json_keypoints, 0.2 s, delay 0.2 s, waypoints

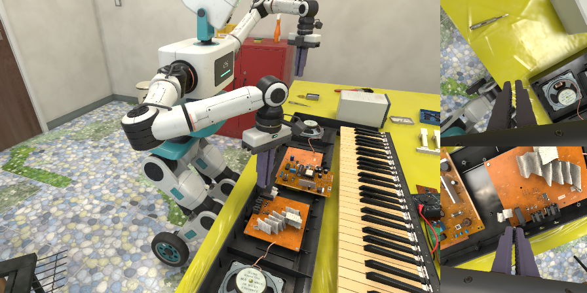R 402 -377 63, 0 0 -100, -56 -83 0, 6. L 400 270 207, 0 0 -100, 91 -42 0, 8. Base. Camera 506 -974 516, -32 81 -50, 93 36 0
{"right": {"points": [401.0, -377.1, 183.2, 408.9, -366.3, 63.2, 394.2, -387.8, 63.2]}, "left": {"points": [399.9, 269.3, 326.7, 412.1, 263.9, 206.6, 387.2, 275.6, 206.7]}, "base": [0.0, 0.0, 0.000]}

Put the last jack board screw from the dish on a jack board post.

{"right": {"points": [403.0, -376.1, 167.5, 410.1, -365.4, 47.4, 395.2, -387.3, 47.5]}, "left": {"points": [399.7, 270.7, 326.6, 412.7, 263.8, 206.7, 386.6, 275.7, 206.6]}, "base": [-0.3, 0.0, 0.000]}
